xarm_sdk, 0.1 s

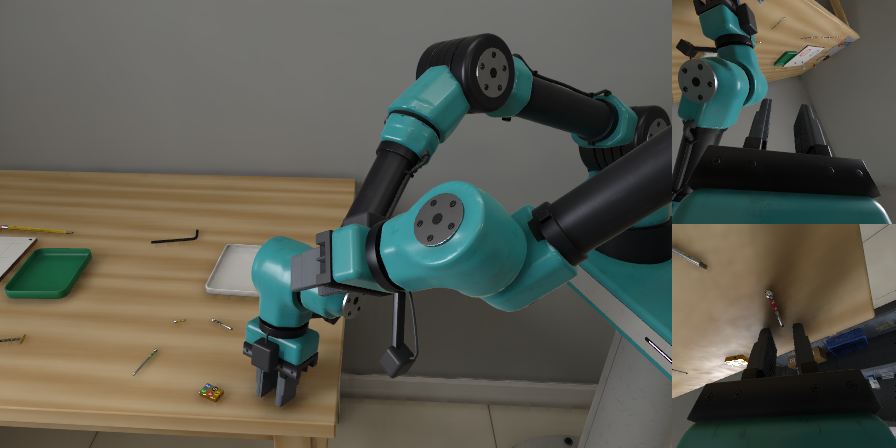R 775 28 16, 19 17 -97, -64 76 0, 24. L 738 126 283, 56 -63 -54, 80 25 54, 30. Camera 866 622 664, -25 -81 -52, -95 30 -1
right.set_servo_cartesian([775.3, 27.9, 16.3, 179.8, 14.7, -139.9])
right.set_gripper_position(215)
left.set_servo_cartesian([737.6, 126.2, 283.3, 134.6, 40.2, 74.0])
left.set_gripper_position(274)

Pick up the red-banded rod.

right.set_servo_cartesian([775.6, 28.8, 12.3, 179.9, 14.8, -139.8])
left.set_servo_cartesian([737.8, 126.5, 283.2, 134.6, 40.3, 74.0])
